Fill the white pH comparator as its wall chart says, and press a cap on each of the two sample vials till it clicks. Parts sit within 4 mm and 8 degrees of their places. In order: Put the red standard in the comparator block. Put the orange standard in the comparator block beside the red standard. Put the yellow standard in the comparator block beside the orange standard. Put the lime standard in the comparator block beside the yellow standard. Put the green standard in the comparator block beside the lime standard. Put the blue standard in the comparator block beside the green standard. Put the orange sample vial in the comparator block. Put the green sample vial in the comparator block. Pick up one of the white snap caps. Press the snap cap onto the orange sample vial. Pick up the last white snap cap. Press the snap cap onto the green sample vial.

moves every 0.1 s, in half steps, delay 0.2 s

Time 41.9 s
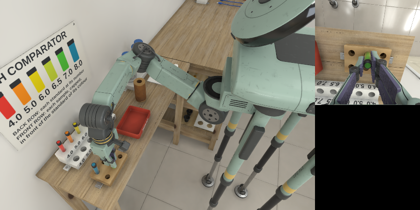C546 R457670346500600500469500405014e482620432

R500484500
R500468500
R500454502
R496446506
R484454528
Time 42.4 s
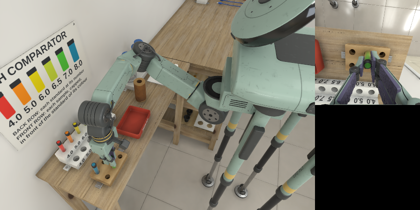C546 R457667346500600500469500405014e483619432

R469464554
R459474576
R453482586
R449488589
R449492589
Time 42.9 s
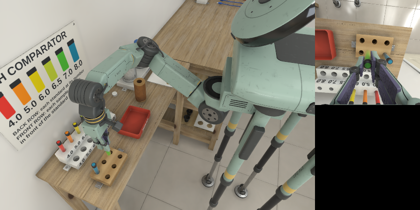C546 R451655357500600499469500405014e487616437

R449494591
R451496589
R449496587
R451498587
R455500580
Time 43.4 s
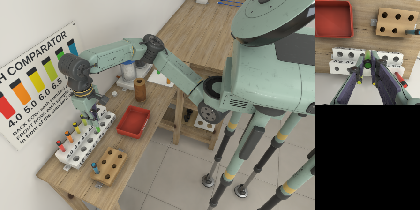C546 R437653382501600499469500405014e492620448

R465504564
R476506542
R486508526
R494510512
R498510502
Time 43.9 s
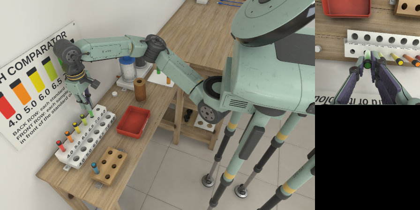C546 R427653400501600500469500405014e494623452

R500508498
hold
R500500500
hold
hold
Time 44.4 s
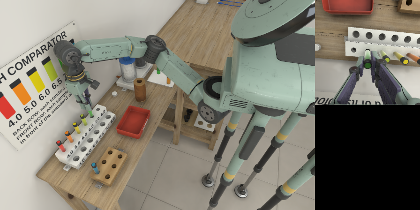C546 R426655402500600500469500405014e494624453

R500504500
R500508500
R500516500
R500522498
R500528498
R500528500
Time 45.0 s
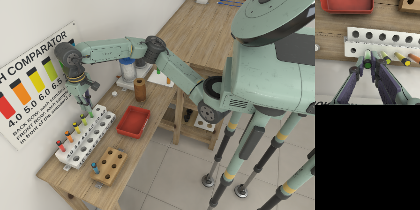C546 R426658402500600500469500405014e494624453

R500520502
R500510500
hold
R500500500
hold
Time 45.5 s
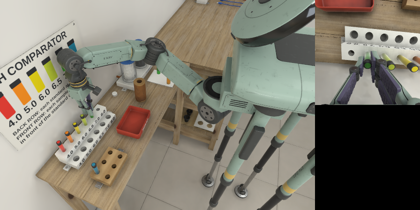C546 R426663402500600500469500405014e494627455

hold
R500500500500500500516
hold
hold
hold
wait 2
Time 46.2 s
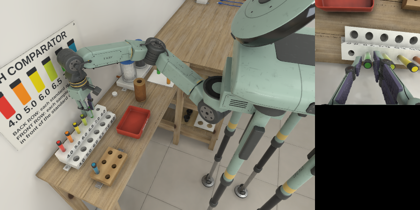C546 R426663402500600500469500405030e494627455

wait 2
R500486500
R500470500
R502458498
R502454492
R508468466
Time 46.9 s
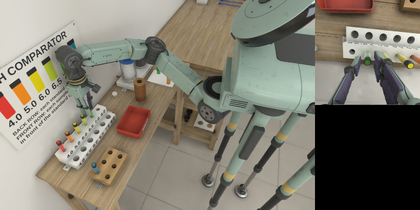C546 R426659402500600500469500405030e494626454

R517484438500500500503
R523496416500500500503
R525500406e480484464
R525504402
R527506402
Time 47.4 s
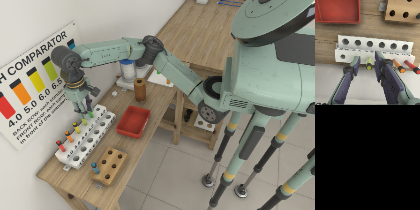C546 R430653387500600500469500405033e491621448

R527510402
R527510398
R525510402
R525510404
R523512416
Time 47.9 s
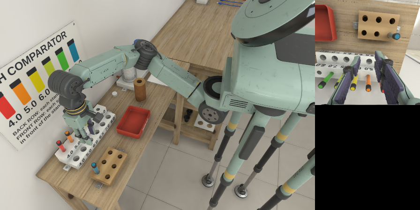C546 R437655360500600500469500405033e484618435

R519514432
R513514452
R506512472
R504506488
R502502496
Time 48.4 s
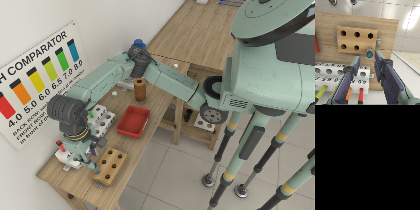C546 R442659341500600500469500405033e479618421

hold
hold
R498514500
R498528500
R498540502
R500544500
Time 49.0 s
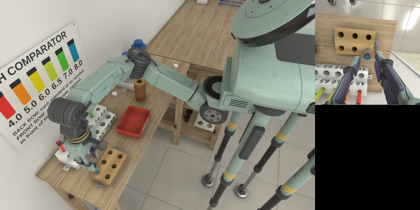C546 R442660340500600500469500405033e478619421

R500536500
R500522500
R500510500
hold
hold
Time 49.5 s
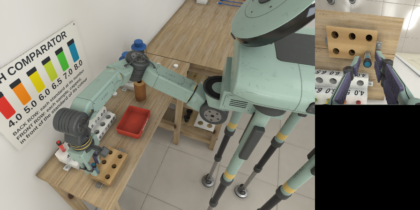C546 R442670340500600500469500405033e477623422

R500500500500500500467
hold
hold
hold
hold
hold
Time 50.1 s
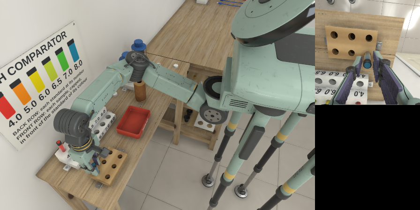C546 R442670340500600500469500405021e477624422

hold
hold
hold
hold
R500486500
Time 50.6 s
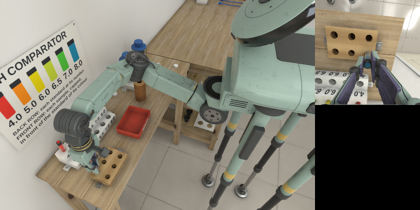C546 R442670340500600500469500405014e477624422

R500468500
R500454500
R502446506
R504452530
R503462560
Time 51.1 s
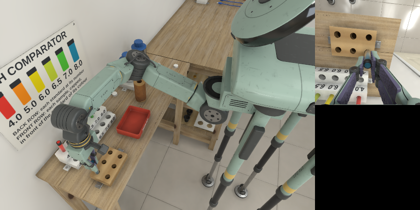C546 R442664340500600499469499405014e478621422

R503474584
R501484596
R497490600
R493492602e539500566
R489492602
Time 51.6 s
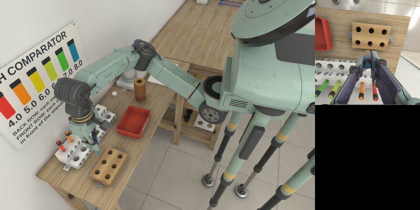C546 R443655357500600499469499405014e484618434

R485494602
R481496602
R477496598
R471496598
R469498596
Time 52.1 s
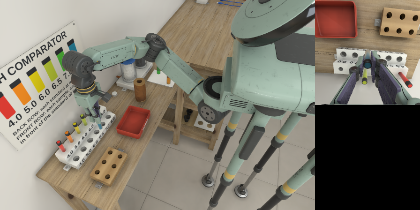C546 R439653385500600499469499405014e495620451

R471502584502500502500
R473504566
R480506544
R488510528
R494510512
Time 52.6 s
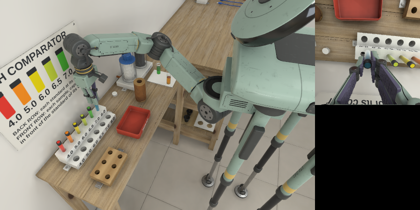C546 R432653409500600500469499405014e500623459

R498510502
hold
hold
hold
R504504500
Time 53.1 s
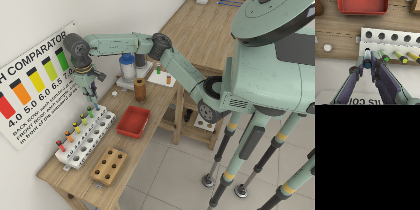C546 R430655412499600500469500405014e501625460

R504510500
R502518500e506502506
R502524500e508494504
R502528500e510490504
R500526500e506496504
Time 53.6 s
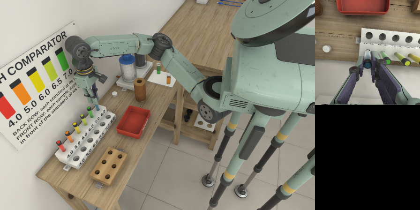C546 R431658412500600500469500405014e501625461

R500518500e504502504
R500510500e500504502
Re500502502
hold
hold
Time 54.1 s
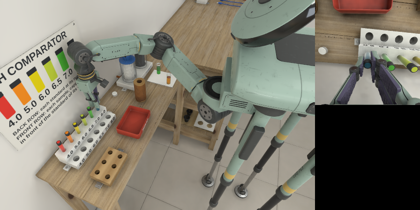C546 R431663412500600500469500405014e503625462

hold
R500500500500500500516
hold
hold
hold
hold
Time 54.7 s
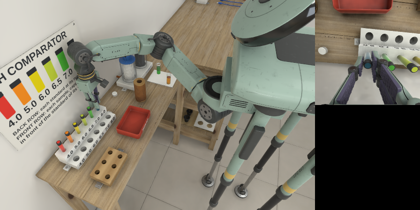C546 R431663412499600500469500405021e503625462

hold
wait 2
R500484500
R500464500
R504446502
R512438508
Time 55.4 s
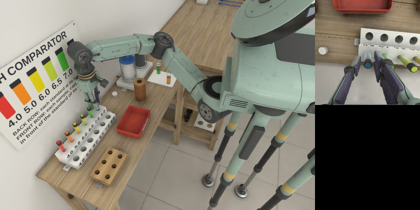C546 R431662412500600500469500405030e503624462

R536446526
R562462545
R579480557500502500500
R587494561500504498508
R591502565500504498500
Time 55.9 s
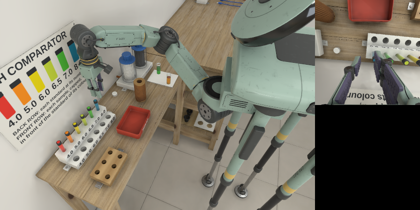C546 R438648418499600500469500405030e510618464

R591506565498504498500e598510545
R591508565498504498500e614490533
R591508563500504498500e614494527
R589508561500504498500e602514525
R589510563500504498500e610510515
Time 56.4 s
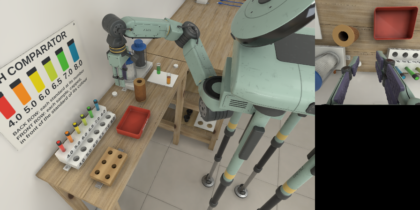C546 R462648435499600500466499406038e537619477

R589510563500504498500e616500503
R591508563500504498500e612506497
R589510563e612502487
R587514563500504498500e608508481
R589520563e604512475
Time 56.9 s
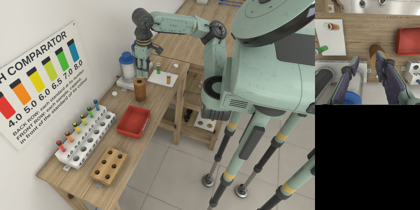C546 R487650452499600500462500407038e567622480

R583526559500502498500e600512469
R569536549500502498500e580520475
R552542537e560518479
R530540522e540504480
R512530508e522494486
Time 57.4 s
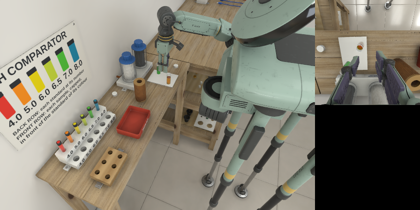C546 R510657468500600500460500408038e595626474

R504516502e510494492
R500504500
hold
hold
R500508500
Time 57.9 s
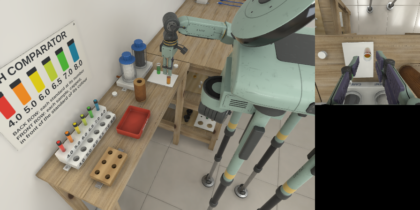C546 R514664471500600500460500408038e601626470

R498518502
R498526502
R500530500
R500524500
R500514500
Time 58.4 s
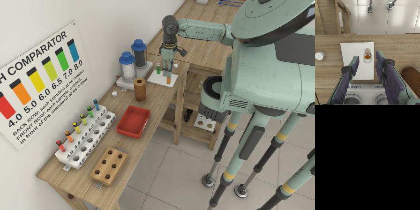C546 R513668471500600500460500408038e601628471

R500506500
hold
hold
R500500500500502500462
hold
hold
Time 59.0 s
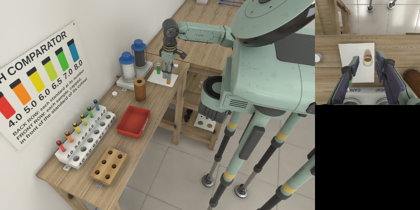C546 R514671471500600500460500408038e602630471

hold
hold
hold
hold
hold
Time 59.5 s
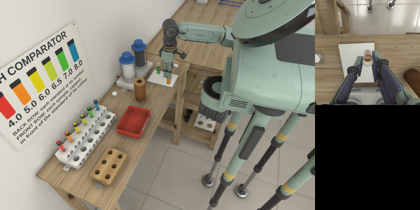C546 R514671471500600500459500409020e602629471

hold
hold
R500484498
R496466492
R482458466500498500500e482466498
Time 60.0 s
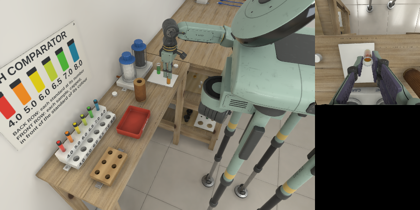C546 R514671471500600500459500409020e602629471

R469460438e468456502
R457470416500498500500e454454506
R451482407498498500500e442464511
R449492407498496500500e422488525
R445496407498496500500e410494529
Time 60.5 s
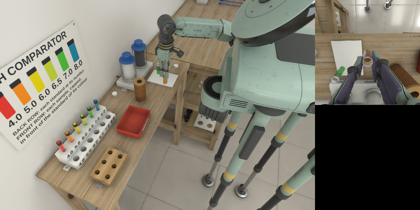C546 R507661459500600501460501408020e594620472

R441498405498496500500e396498529
R441500407e382506527
R437500407498496502500e376504517
R435500411498496502500e382488497
R433500413e376494489
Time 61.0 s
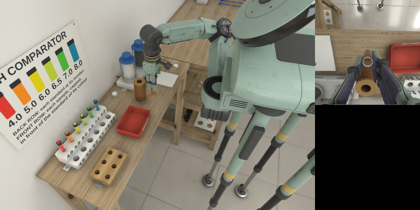C546 R492660433501600500463501407020e568617478

R431500415500496502500e378494481
R427500415e376500473
R427500419500496500500e382506467
R425500421
R421500421498498502500e393508449
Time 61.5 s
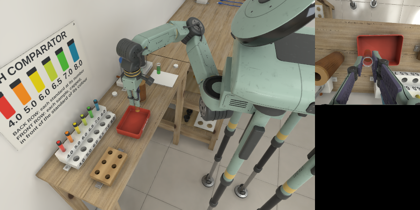C546 R474659409500600500466500406020e534615474

R421500425500496504500e397520447
R419500427500496502500
R417500429
R415500431500496502500
R413502433
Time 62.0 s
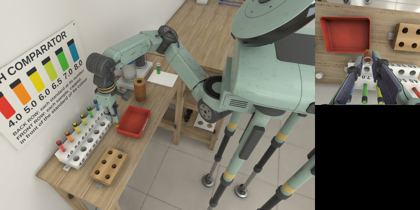C546 R453659388501600500469500405020e504617459

R413504437
R421506445500498504500
R432508455
R452510473500498502500
R470512486
